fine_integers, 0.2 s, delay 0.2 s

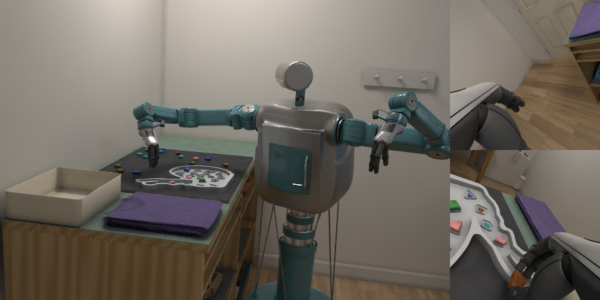R 498 -442 942, 0 -1 -100, 51 86 -1, 21, tips 15 28 124, 24 65 125, 6 65 125. L 369 441 1080, 0 0 -100, -100 0 0, 96, tips 15 12 123, 21 -106 124, 4 -106 125. Base. Camera 1818 902 1406, -79 -58 -21, -60 80 5
49756,-44246,94199,8292,30238,-140,2146,1536,2840,12404,2412,6490,12503,645,6481,12487,36929,44063,107960,22213,-22208,-9,9600,1520,1201,12309,2119,-10569,12423,408,-10622,12529,0,0,0

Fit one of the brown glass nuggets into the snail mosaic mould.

46062,-33383,93835,2835,31318,-14,664,1555,3174,12332,2377,6236,12447,634,6408,12418,36938,44092,107952,22217,-22207,-4,9600,1520,1201,12309,2119,-10569,12423,408,-10622,12529,-1,11,-1
